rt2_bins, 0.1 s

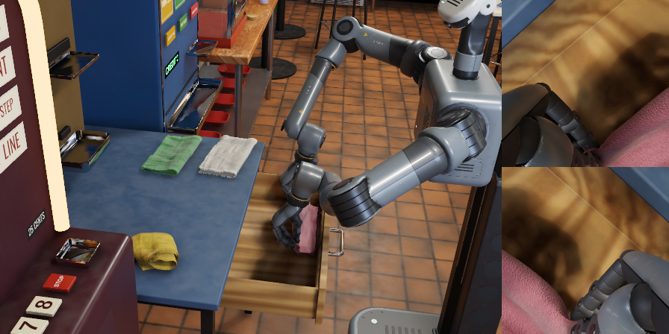R 439 -153 686, -38 0 -93, 93 1 -38, 0, tips 16 37 124, 24 51 125, 6 53 126, -13 47 121. L 442 53 679, -37 1 -93, -93 -3 37, 0, tips 16 -37 124, 24 -54 125, 6 -51 125, -13 -48 121. Base. Camera 400 1498 1705, 10 -87 -48, -99 -14 3

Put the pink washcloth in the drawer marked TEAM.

0 133 128 124 128 124 128 255 128 128 128 128 128 128 128 128 128 128 128 128 133 129 124 129 124 128 255 128 128 128 128 128 128 128 128 128 128 128 128 128 128 128
